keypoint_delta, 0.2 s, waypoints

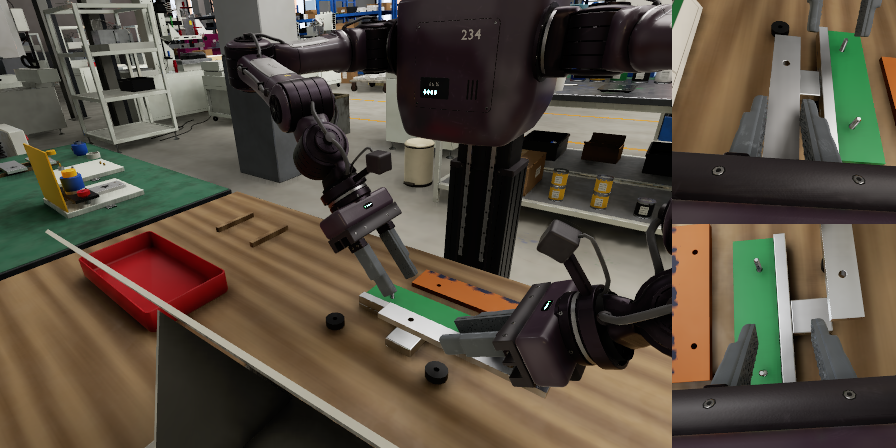R 69 313 469, 48 77 -42, -66 0 -76, 44. L 123 314 349, -64 52 56, 66 0 76, 27. Base. Camera 1240, -2 43 90, 100 5 0

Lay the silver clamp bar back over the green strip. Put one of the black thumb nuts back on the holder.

R490491488476522520476522520 L500499500490501490510501512
